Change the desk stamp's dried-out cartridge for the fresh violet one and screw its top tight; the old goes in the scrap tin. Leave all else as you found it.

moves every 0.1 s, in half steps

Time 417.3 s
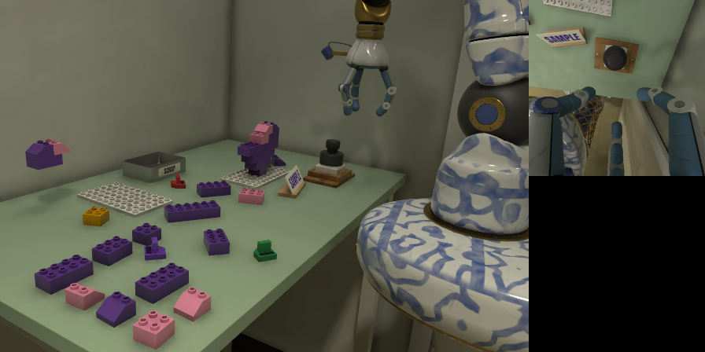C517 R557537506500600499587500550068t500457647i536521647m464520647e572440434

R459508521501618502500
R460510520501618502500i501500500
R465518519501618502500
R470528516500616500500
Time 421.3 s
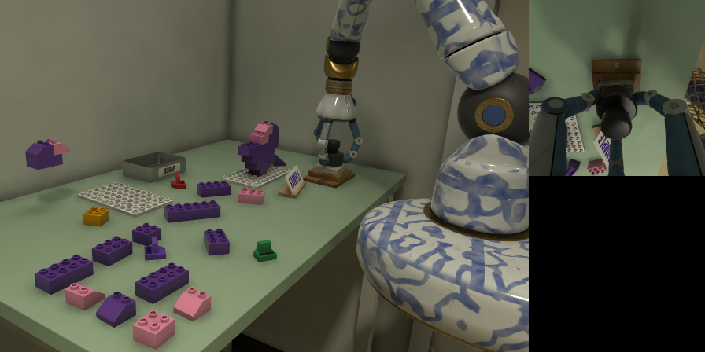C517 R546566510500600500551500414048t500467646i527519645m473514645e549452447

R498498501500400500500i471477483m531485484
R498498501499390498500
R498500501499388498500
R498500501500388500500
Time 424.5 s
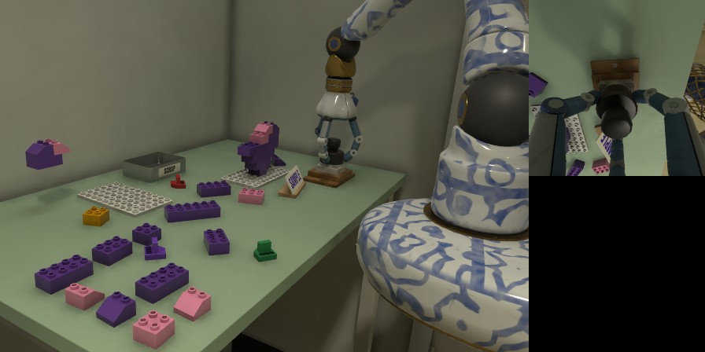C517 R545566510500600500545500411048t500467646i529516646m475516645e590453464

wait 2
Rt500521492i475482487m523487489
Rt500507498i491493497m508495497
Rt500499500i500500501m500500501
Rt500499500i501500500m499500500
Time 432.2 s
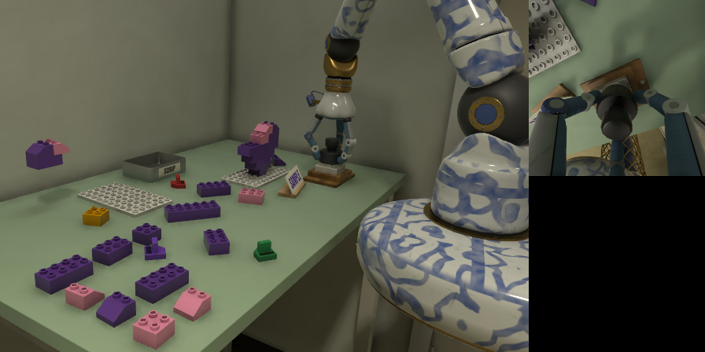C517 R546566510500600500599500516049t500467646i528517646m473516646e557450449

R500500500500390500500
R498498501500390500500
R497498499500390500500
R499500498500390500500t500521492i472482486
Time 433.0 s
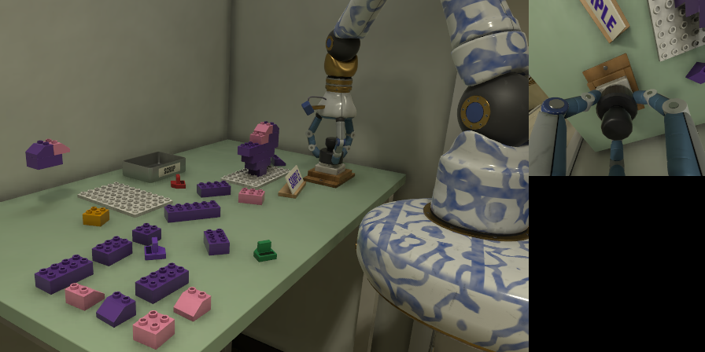C517 R545565510500600501481499598049t500467646i528518646m473516646e567449453

R499500498499390498500
R499500498499388498500
R499500498497390499500
R501500497497390499500
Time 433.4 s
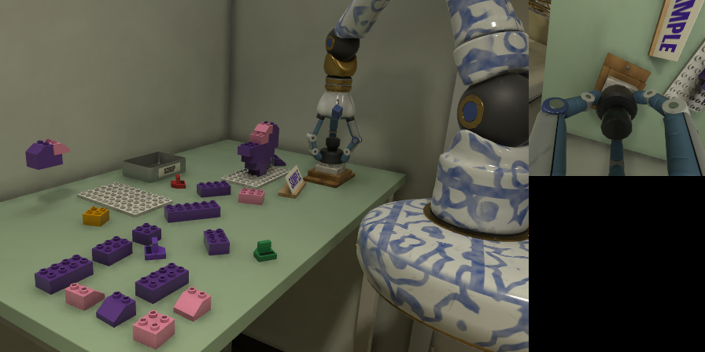C517 R545565511500600500416500555049t500467646i528518646m473516646e572449455

R501500497499390498500
R501500497500390500500i473481486m528486486
R500500500499390498500
R502500499499390498500
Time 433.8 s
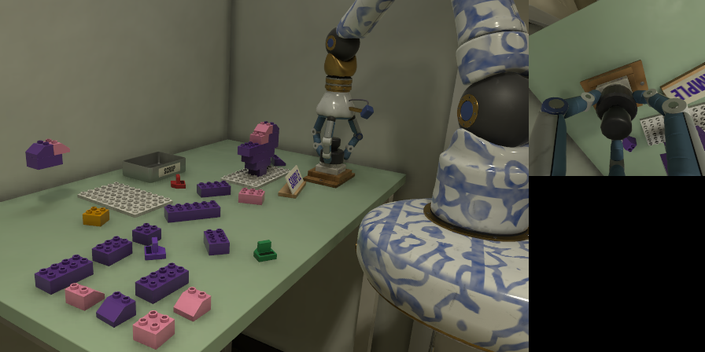C517 R545565510500600500403500477049t500467646i528517646m473516646e576449457

R502500499499390498500
R502500499499390498500e532506515
R500500500499390498500
R502498499500390500500
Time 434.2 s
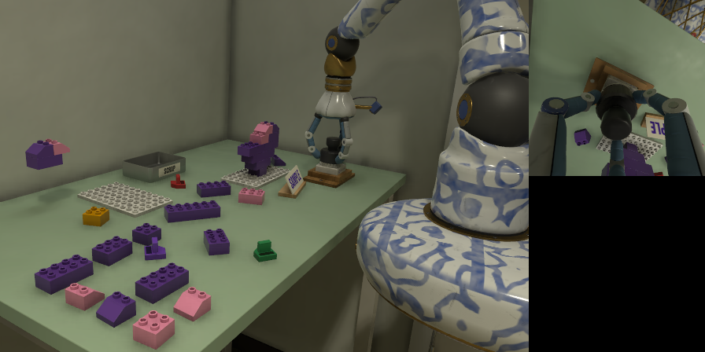C517 R545565510500600500449500414049t500467646i528517646m473516646e582450460

R502498499500390500500
R503500501499390498500
R501500502499392498500
R500500500500408500500
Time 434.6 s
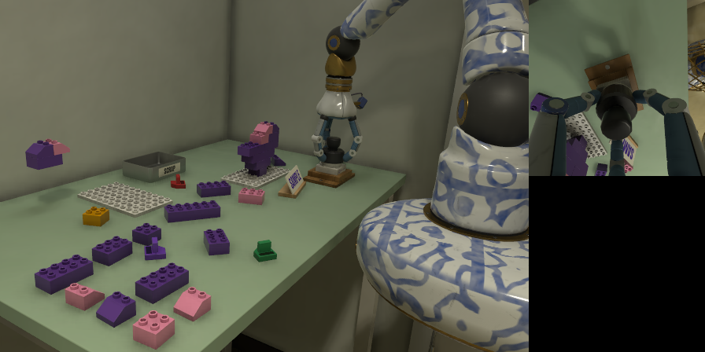C517 R545565510500600500524500403049t500467646i528517646m473516646e588452462

R500498500500432500500
R500492500500462500500
R500486500
R500488500500498500500
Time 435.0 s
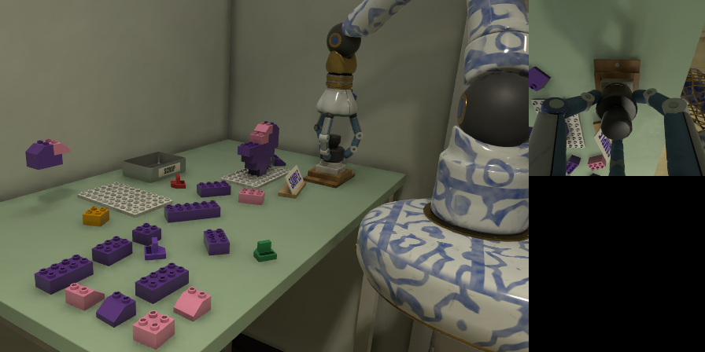C517 R545563510500600500547500412049t500467646i528517646m473516646e591452463

hold
hold
hold
R499480496500502500500
R499462488500506500500
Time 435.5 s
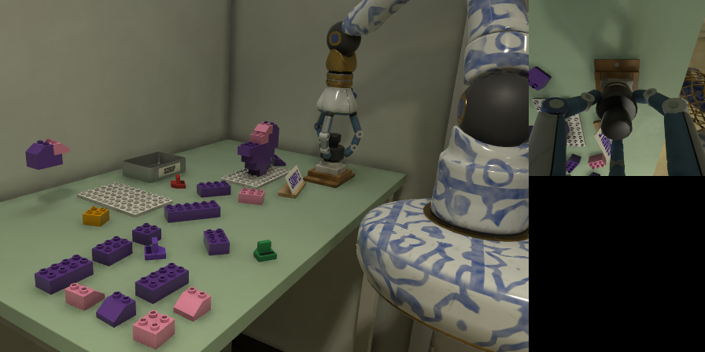C517 R545562510500600500546500411049t500467646i528517646m473516646e591452461

R499458460500518500500
R497466427500534500500
R494482395500548500500
R493502379498556501500
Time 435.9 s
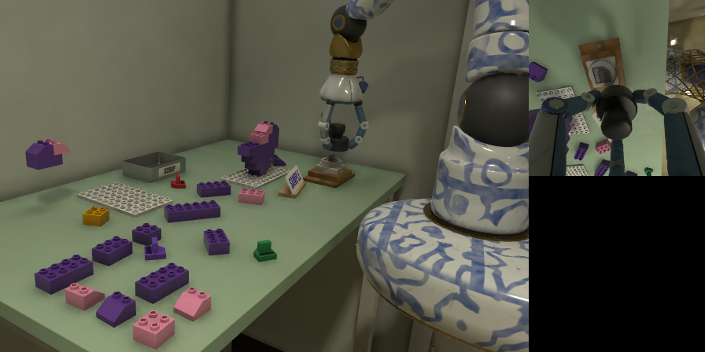C517 R545555496500600501526501403049t500467646i529517646m473516646e588443447

R494536391498550501500
R496566416498540501500
R496584452498524501500
R498584479
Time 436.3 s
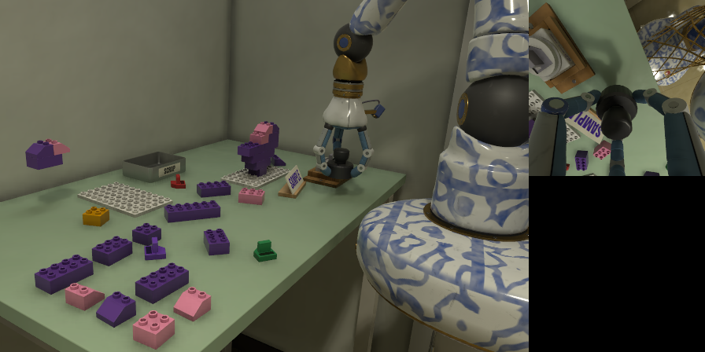C517 R544566478500600501496501400049t500467646i529517646m473516646e583442442

R499566496
R500542500
R500518500
hold
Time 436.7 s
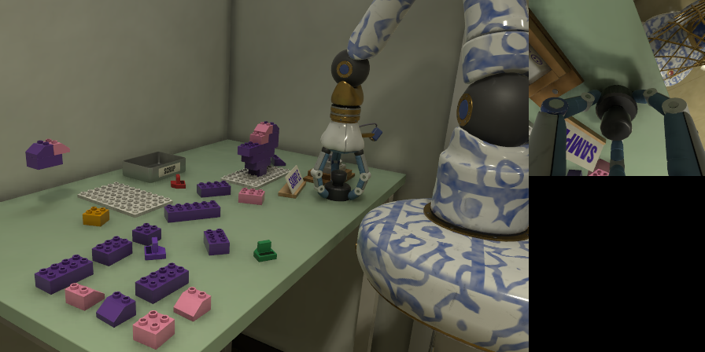C517 R544576478500600500496500400049t500466646i529516646m474516645e581446451

R500504500t500523491i470482485m528485486
hold
Rt500518493i476486489m522488490
Rt500506499i491495498m508496498
Rt500499500i500500501m500500501
Rt500499500i501500500m499501500
Rt500499500i501501500m499501500
Rt500498500i502501500m499501500
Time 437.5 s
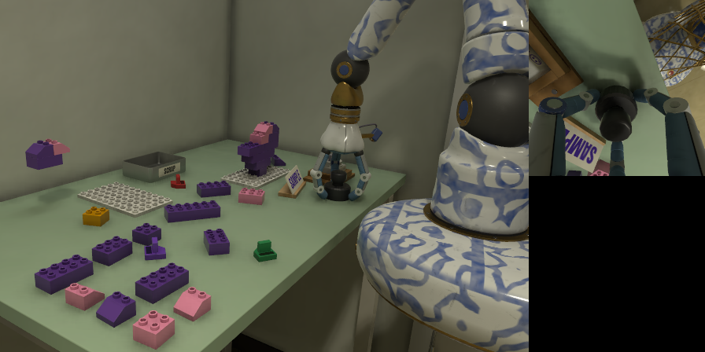C517 R544576478500600500496500400054t500464646i530517646m471517646e581446451

Rt500495500i505503500m494503500
Rt500493500i507504500m492504500
Rt500496500i508505500
Ri507504500m494503500
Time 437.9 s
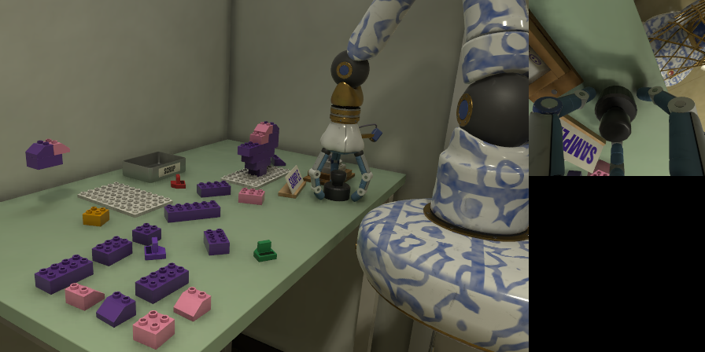C517 R544577478500600500496500400067t500458646i536521646m465521646e581446452

Ri505503501m498501501
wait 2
Ri501501500m500499500
R500500500i500500501
R500496500i499500501
